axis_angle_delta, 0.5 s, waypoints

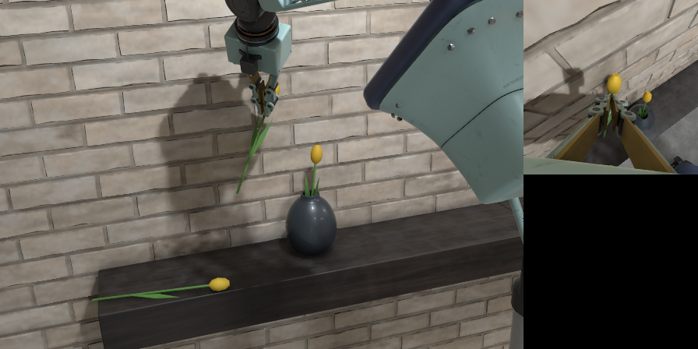R 876 252 1512, 57 -18 -80, -60 -76 -25, 4. Camera -420 585 1839, 91 -22 -35, -26 -97 -5

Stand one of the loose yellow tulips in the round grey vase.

position: -1.1 -10.7 5.8; rotation: -0.91 -0.41 0.06 19.3; gripper: 0.1
